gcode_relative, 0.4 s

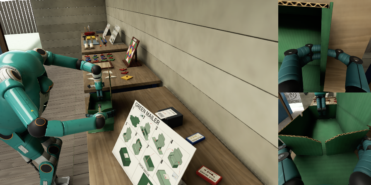R 494 -108 812, -2 95 -31, 100 2 0, 126, tips 0 -93 133, 12 90 136, -12 89 137. L 482 124 804, 3 -4 -100, -4 100 -4, 7, tips 0 12 129, 12 -12 129, -12 -12 130. Base. Camera 624 -1299 1500, 10 90 -42, 99 -12 -3

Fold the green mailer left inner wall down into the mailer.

T1 M100 (middle) 0.0 -1.1 0.5
T2 G91 G1 X4.3 Y-4.6 Z4.1 A-19.3 B-18.1 C-1.3 S0.0
